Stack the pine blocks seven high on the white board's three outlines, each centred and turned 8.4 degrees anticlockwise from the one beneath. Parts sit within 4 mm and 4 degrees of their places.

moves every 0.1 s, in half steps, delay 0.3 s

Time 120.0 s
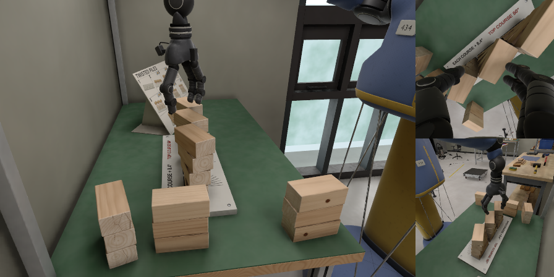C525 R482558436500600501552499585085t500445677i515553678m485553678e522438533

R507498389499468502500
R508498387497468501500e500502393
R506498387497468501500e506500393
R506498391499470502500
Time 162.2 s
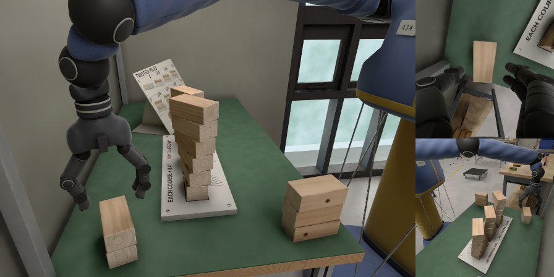C525 R449585363501600501590499543086t500445677i515553679m485553678e527474439

hold
hold
hold
R505498504
hold
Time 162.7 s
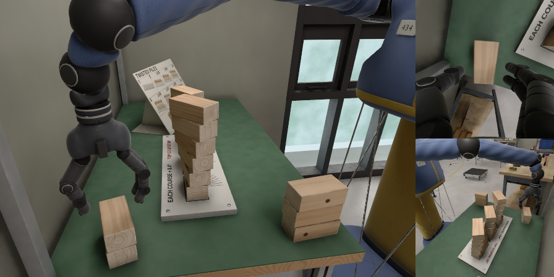C525 R449586363500600500590500543086t500445677i515553679m485553678e527475439

hold
hold
R504510501500502500500t500505500i500496500m500495500
R503524503
R503536503i500496500m500495500
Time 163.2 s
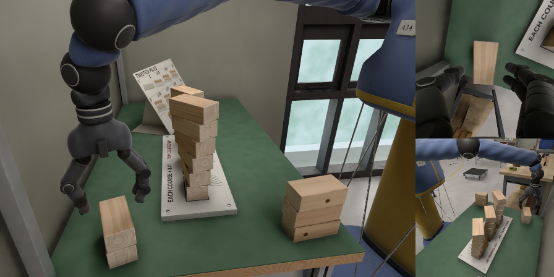C525 R449586363500600500590500543086t500445677i515553679m485553678e526475440

R504540501t500505500i500495500m500495500
R504538499t500505500i500495500m500495500
R503530499499500502500t500505500i500495500m500495500
R504522499t500505500i500495500m500495500
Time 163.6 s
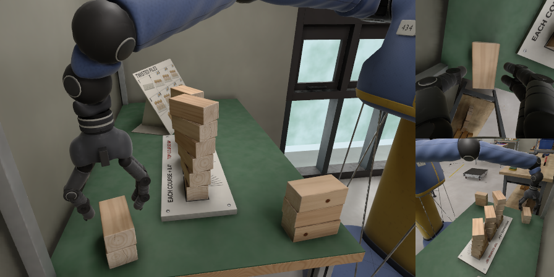C525 R449592363500600500591499542077t500450677i515549679m485548678e526478439

R506514502t500505500i500495500m500495500
R504506501t500505500i500495500m500495500
R502502501t500505500i500494500m500495500
Rt500501500i500494500m500495500
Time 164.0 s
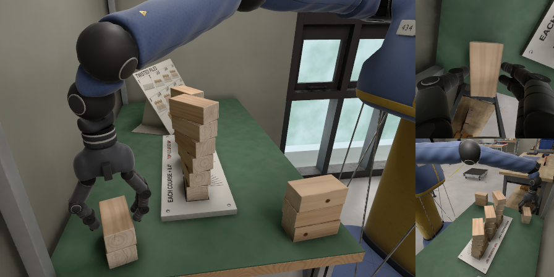C525 R449599363500600500591500542064t500456677i515543679m485542678e526483439

Rt500501500i500499500m500499500
Rt500506499i500496499m500496499
Rt500513497i500492498m500492498
R504496501t500516496i500489497m500489497
R506478502m500489498
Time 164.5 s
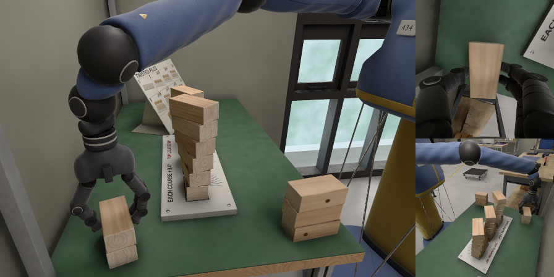C525 R449600363500600500591500542056t500460677i515538679m485538678e526484439

R506458506i500488498m500488498
R509438518500498500500
R516430528
R521416540500494500500e483430555
R526412552501492498500e483426568
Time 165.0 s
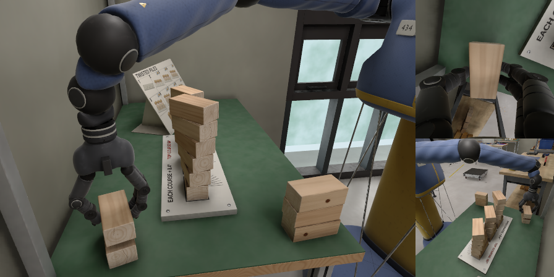C525 R449595364499600500591500542055t500461676i515538678m485538678e525480441

R526410558501492498500e486428571
R528410559501492498500e491430569
R530408558501490498500e496432566
R530408558501490496500e501436563
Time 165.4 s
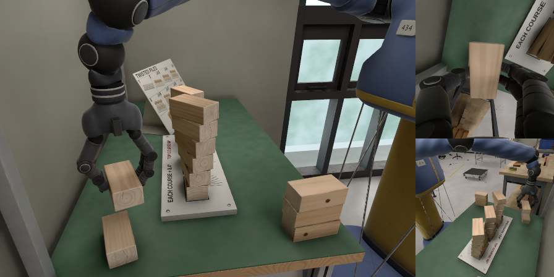C525 R453578373499600500589501546055t500461676i515538678m485538678e521464455

R528410559501492496500e504440560
R528410559501492498500e507440559
R528410559501490498500
R529414561501490498500
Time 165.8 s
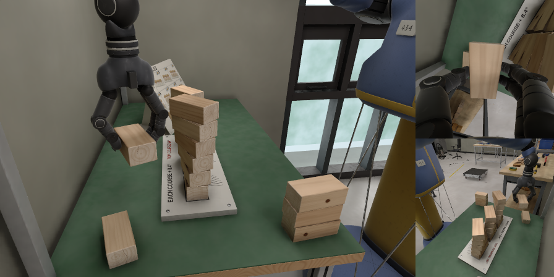C525 R459559386499600500585501552055t500461676i515538678m485538678e520447473

R531420564501490498500
R532428566501490498500
R536446574503490497500
R538466581503488497500
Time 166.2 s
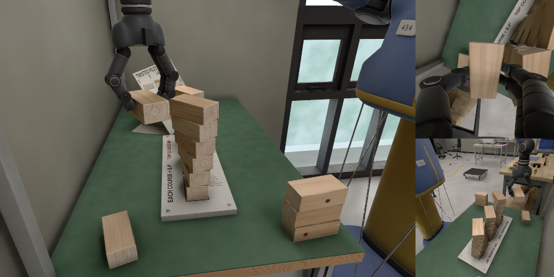C525 R464543397499600499582501557055t500461676i515538678m485538678e522433489

R542482588501486498500e513478588
R544488595501486498500
R547492598501484498500
R545496598501484498500
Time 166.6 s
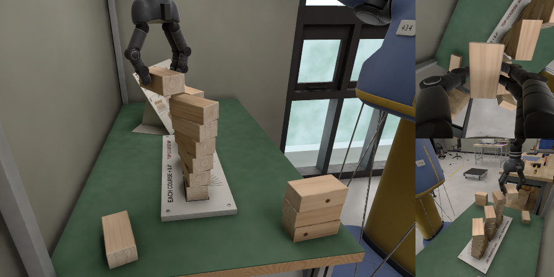C525 R472532415499600500576501564055t500461676i515538678m485538678e525425507

R540500588503486499500
R536502574503490499500
R526510550501492498500
R517514533
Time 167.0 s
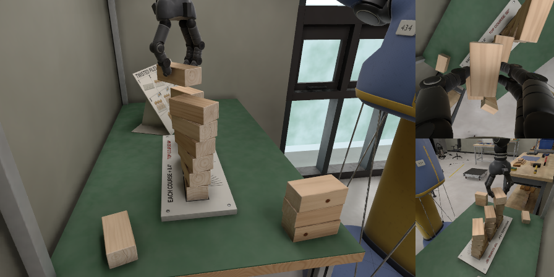C525 R481531436499600499569501573055t500461676i515538678m485538678e529421529

R510516516503498499500
R508514507503498499500e497506501
R506506502e498504499
Re497504501
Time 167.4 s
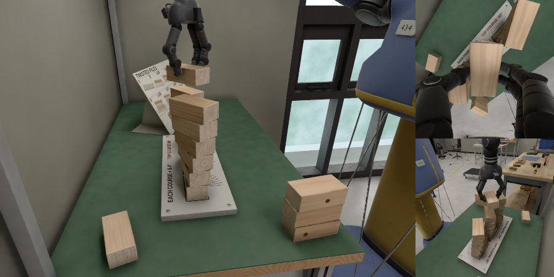C525 R485534445499600499565501576055t500461676i515538678m485538678e532423542

hold
hold
hold
hold
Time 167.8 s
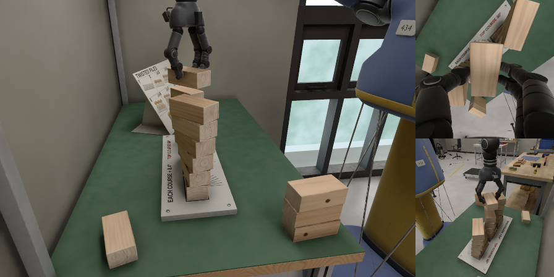C525 R486536447500600500565500576055t500461676i515538678m485538678e532423542

hold
R501496496
hold
R503496497
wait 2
R502510501
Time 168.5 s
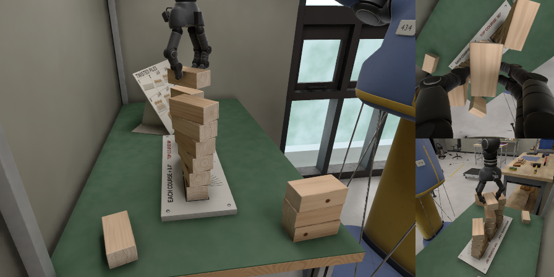C525 R485536446500600500565500576055t500461676i515538678m485538678e531423542

R502528501
R502540501
R503540499
R504534499
R504526499e492516500
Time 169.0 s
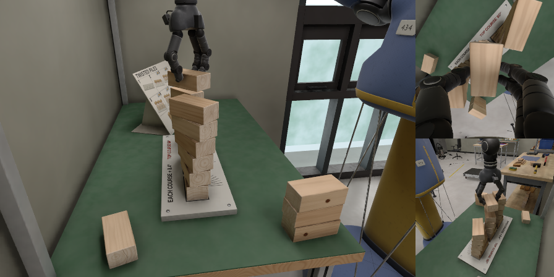C525 R486539446500600500565500576055t500461676i515538678m485538678e531425542

R504518499e494510498
R503508497
hold
R503498499
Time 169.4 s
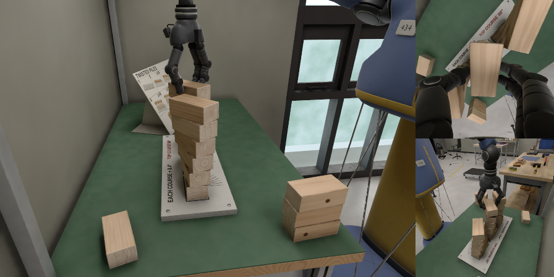C525 R485547447500600500565500576055t500461676i515538678m485538678e528429541

hold
hold
Rt500511498i500491498m500491498
R503496499t500504500i500497500m500497500
Rt500499500i500501500m500501500
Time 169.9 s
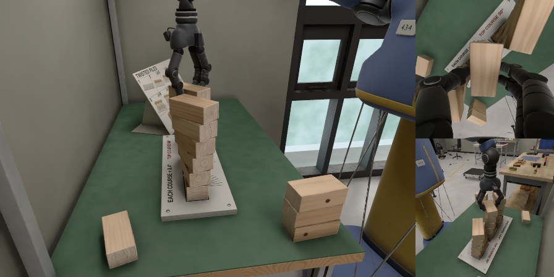C525 R485549447500600500565500576055t500460677i515538678m485538678e528430541

Rt500498500i500502500m500502500
Rt500497500i500503500m500503500
Rt500496500i500504500m500504500
Rt500489500i500512500m500511500
Rt500488500i500512500m500512500
R503486497
R502468494
R498450487500502500500t500499500
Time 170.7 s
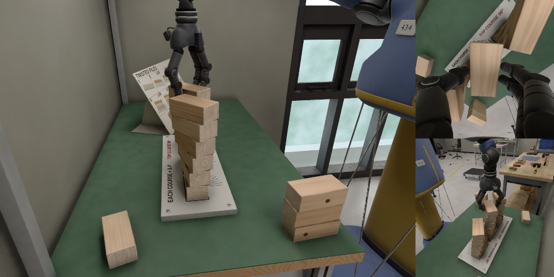C525 R485549447500600500565500576068t500453677i515544679m485544678e528430541

R493442477500504500500
R484448455500506500500
R473464431500510500500e490486430
R465480412500514500500
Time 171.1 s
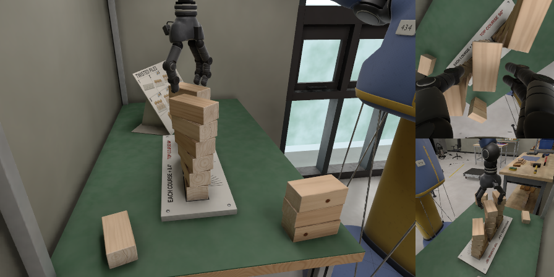C525 R485545446500600500565500576085t500445677i515553679m485553678e529427541

R459490402501514503500
R459496397501514503500
R459498397499516502500
R459500397499516502500
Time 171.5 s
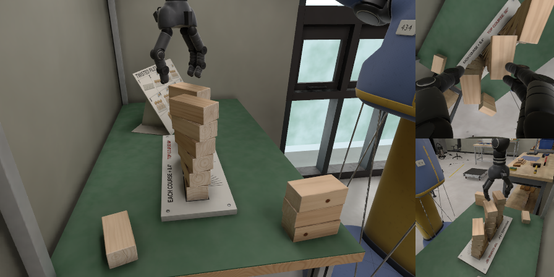C525 R479535433501600500570500571085t500445677i515553678m485553678e528424527

R461506404499516502500
R464518407499514502500e493532395
R468538419499512502500
R473560431499510504500
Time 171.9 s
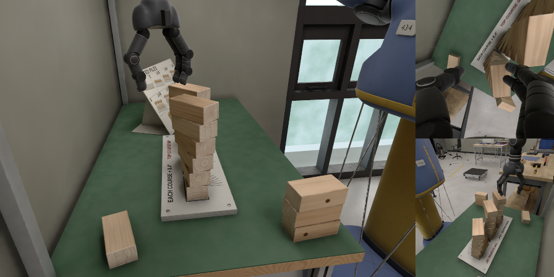C525 R470535411501600500578499563085t500445677i515553678m485553678e524427504

R475578438499510504500
R476588442499510502500
R478592441499508502500
R478592441499508504500
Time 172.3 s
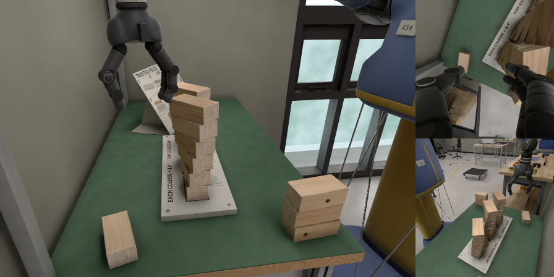C525 R462543393501600500583499556085t500445677i515553678m485553678e522435483

R478592443499508504500
R477592445499508502500
R478592443499508502500
R479590445499508504500
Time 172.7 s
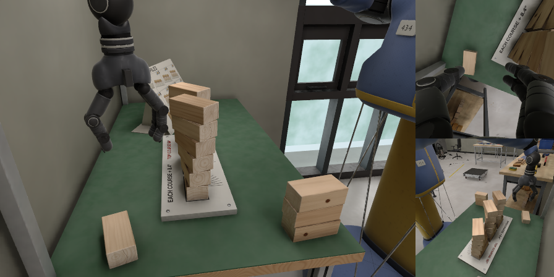C525 R457562381501600500587499550085t500445677i515553678m485553678e520450467

R481582452499508504500
R486570464499506504500
R493556477499504504500
R495542488
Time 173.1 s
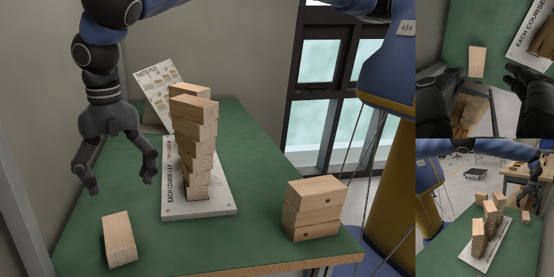C525 R452582369501600500590499545085t500445677i515553678m485553678e523468449

R498528493
R501518498
hold
hold
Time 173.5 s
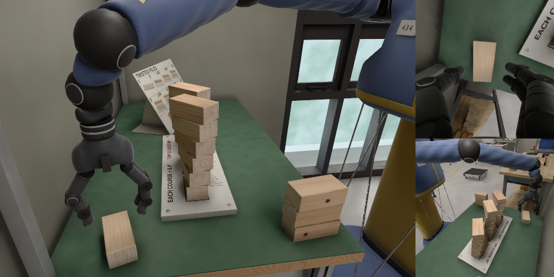C525 R449595363500600500591500541085t500445677i515553678m485553678e526481439

hold
hold
hold
hold
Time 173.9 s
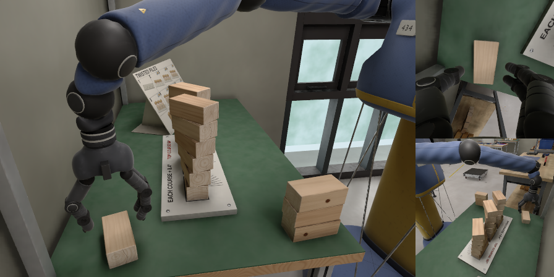C525 R449598362500600500591500542085t500445677i515553678m485553678e526483438

R505498504
hold
R503498503
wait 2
R502510501503502499500t500504500i500496500m500496500
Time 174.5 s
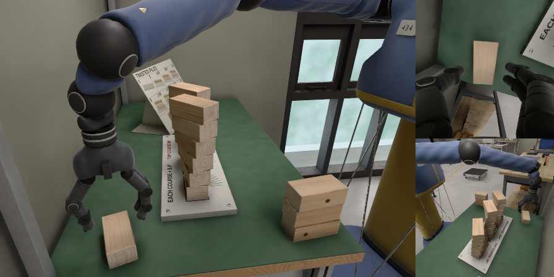C525 R449598363500600500591501542085t500445677i515553678m485553678e526482439

R502524501t500505500m500495500
R503536499502502501500i500495500m500495500
R502538501t500505500i500495500m500495500
R504536501t500505500i500495500m500495500
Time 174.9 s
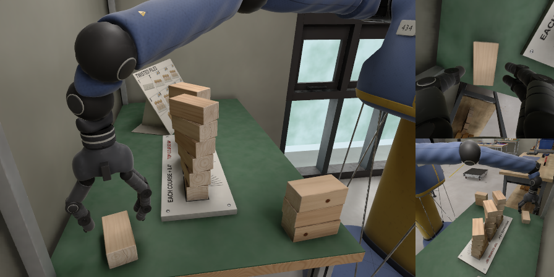C525 R448600363500600500591499541082t500447677i515551678m485551678e527484438

R504530501t500505500i500495500m500495500
R506522500t500505500i500495500m500495500
R506514500t500505500i500495500m500495500
R504506499t500505500i500495500m500495500
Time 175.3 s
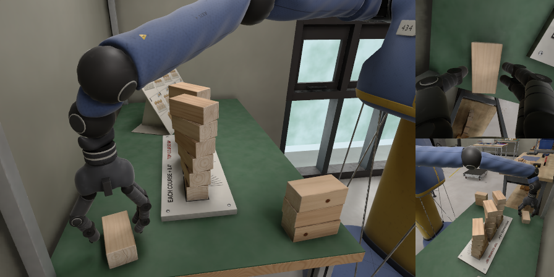C525 R448608363500600501592499540070t500453677i515546679m485545678e528491434

R504502501t500505500i500494500m500495500
Rt500506500i500494500m500499500
Rt500503499i500498499m500498499
Rt500508498i500494499m500494499
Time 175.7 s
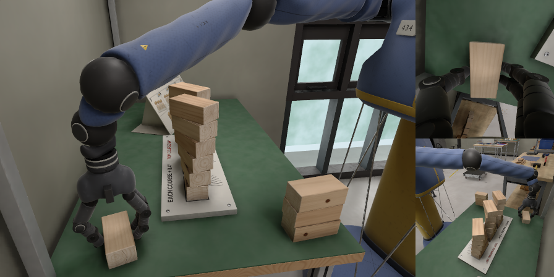C525 R448611363500600501592500540059t500459677i515540679m485540678e529494434

R506500502t500513497i500490498m500489498
R506496502t500514497i500489498m500489498
R505478504498500499500t500515497i500488498m500488498
R506458508
R507436519
R510424528500496500500e476436543
R512412541500494500500e475422559
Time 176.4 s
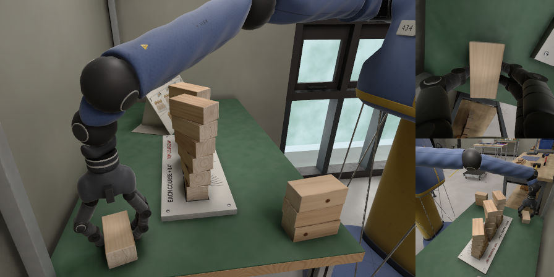C525 R448611363500600501592500540055t500461677i515538678m485538678e528492435

R518406551501494498500
R520404558501494498500
R517402560501494498500
R517402560501494498500
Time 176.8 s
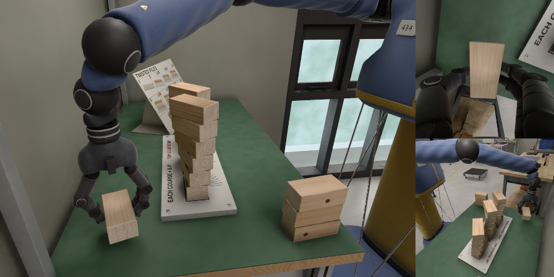C525 R450595368499600500591501542055t500461677i515538678m485538678e522477448

R518404558501494498500
R518402558501494498500
R518404558501494496500
R518402558501494496500
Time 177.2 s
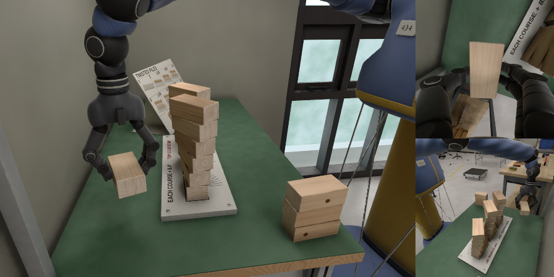C525 R453575380499600499589501546055t500461677i515538678m485538678e518459466

R518406558501494498500e512438550
R518410562501494498500
R521416567503492499500
R524426572503492499500
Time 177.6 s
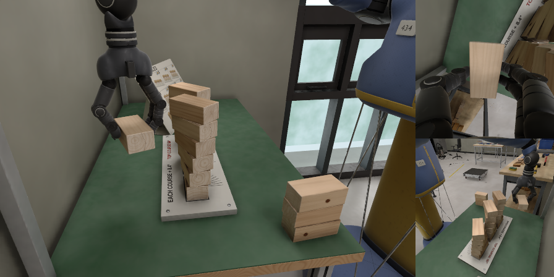C525 R457555393499600499586501551055t500461677i515538678m485538678e519444482

R524436579501492498500
R524452585501490498500
R526468592501490498500
R529484597501490498500
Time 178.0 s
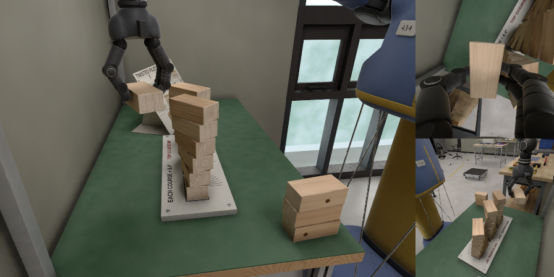C525 R461538407499600499583501555055t500461677i515538678m485538678e522431497

R531492604503488499500e515488593
R532496606503488499500e519490594
R533492604501488498500e521494594
R532494606501488498500e523500595
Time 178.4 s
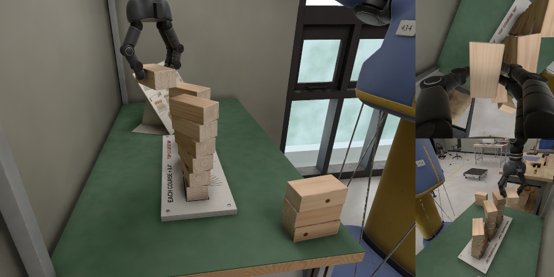C525 R466531426499600499579501561055t500461677i515538678m485538678e526425518

R532494606501488498500e527502596
R532496606501488498500e529506595
R531496604503488499500e531508589
R529498595503490499500e530510580
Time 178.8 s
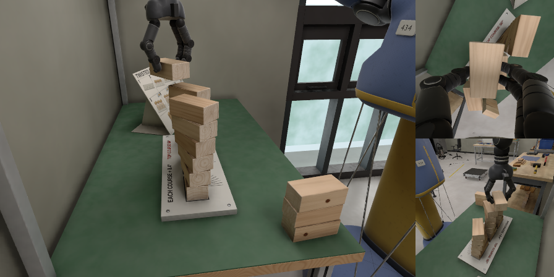C525 R472531449499600499573501568055t500461677i515538678m485538678e531423540

R526500577501492498500e525512566
R519508554501494498500
R513514533503496499500
R507516519
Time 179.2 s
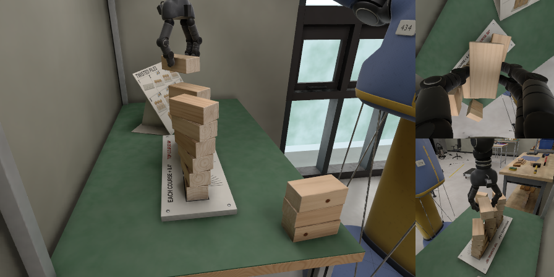C525 R478531471500600499567501574055t500461677i515538678m485538678e538424560

R505514510502498501500
hold
R504498501500500500500
hold
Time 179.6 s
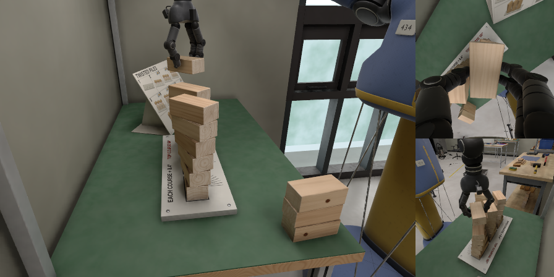C525 R481535480500600500565500576055t500461677i515538678m485538678e541426568

hold
hold
hold
R501496496
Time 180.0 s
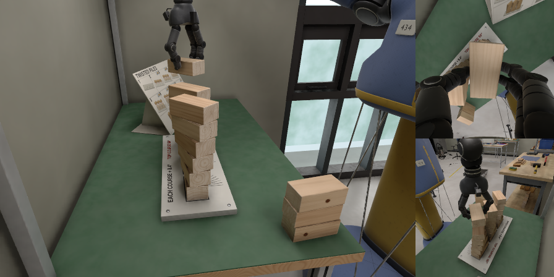C525 R481536481500600500564500576055t500461677i515538678m485538678e541427569

R502496494
hold
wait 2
R502510501
R502528501500498500500
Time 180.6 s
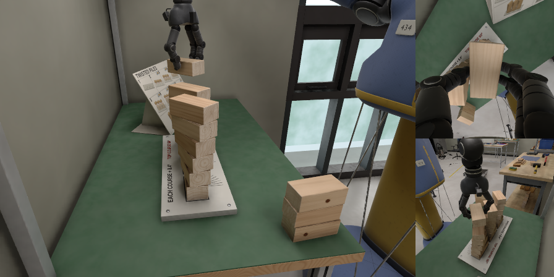C525 R481536480500600500564500576055t500461677i515538678m485538678e541427568

R502544501
R502546501
R504544499e489522501
R504532499
R505518497
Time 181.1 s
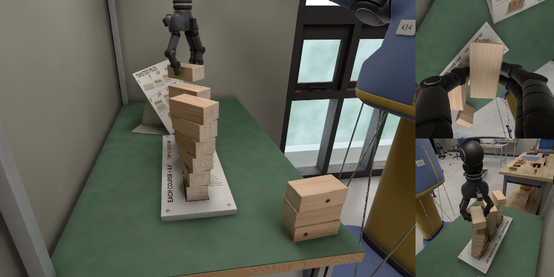C525 R481542480501600500564500577055t500461677i515538678m485538678e539430568

R503508499
R503502499
hold
hold
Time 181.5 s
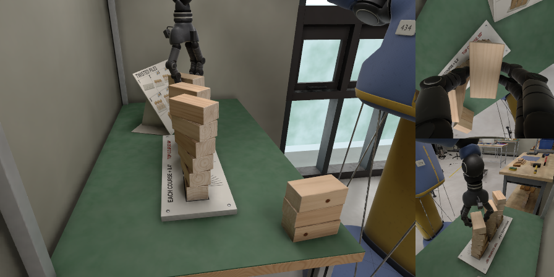C525 R481550480501600500564500577055t500461677i515538678m485538678e538433568

Rt500507499i500494499m500494499
R503496499t500501500i500499500m500499500
Rt500499500i500502500m500502500
Rt500498500i500503500m500503500
Rt500497500i500504500m500504500
Rt500492500i500507500m500507500
Rt500487500i500513500m500512500
Ri500510500
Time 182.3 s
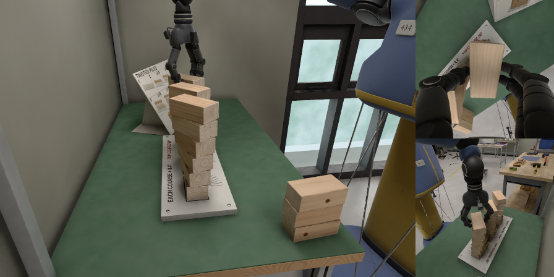C525 R481550481501600500564500577060t500458677i515541678m485541678e538434568

R503486497
R505468497
R509450490501498503500
R516442482501496503500m500501500
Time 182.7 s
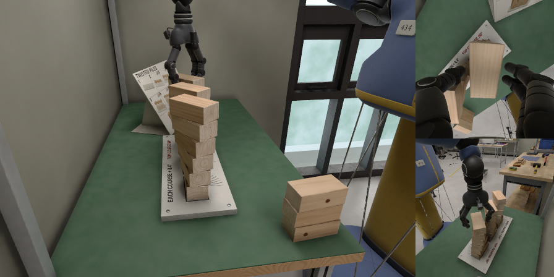C525 R481550481501600500564500577083t500446677i515552679m485552678e538434568

R527444467500492500500e507470483
R541454448500486500500
R553470431500482500500
R563484419501480498500
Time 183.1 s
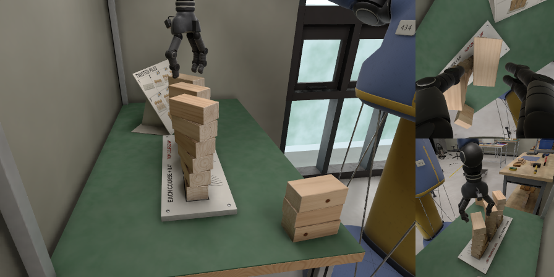C525 R483540478499600500562501578085t500445677i515553678m485553678e539430568

R566496416501478498500e484484449
R566498414500478500500e485484447
R568502416498478499500e483490447
R565510418498480499500e479496445
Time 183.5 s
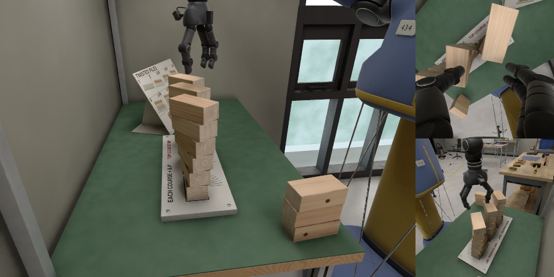C525 R494535463500600500551500586085t500445677i515553678m485553678e539424560

R565522420499480497500e477502440
R564530421499480497500
R563534419498478499500
R563534419498478499500
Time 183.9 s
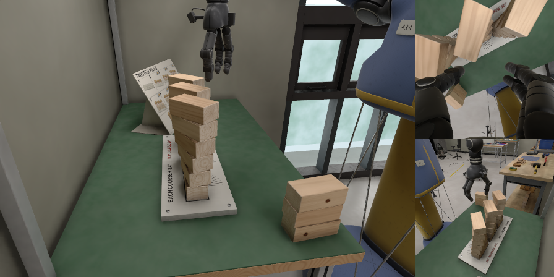C525 R506536447499600500539500592085t500445677i515553678m485553678e535420548

R565534418498480499500e477510424
R565534418498480499500e480510416
R565534418500478500500e480514414
R565536418500478500500e481518412
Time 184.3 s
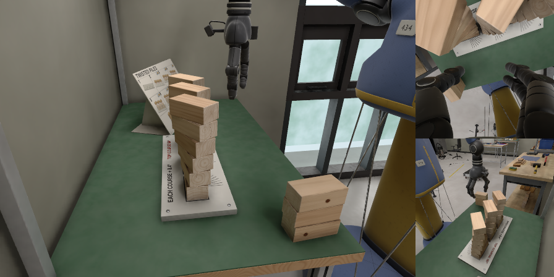C525 R519544430500600500524500597085t500445677i515553678m485553678e530422532

R565536420498480499500e485520414
R565536418498480499500e488520410
R565536420498480499500e492522410
R565534420498478499500
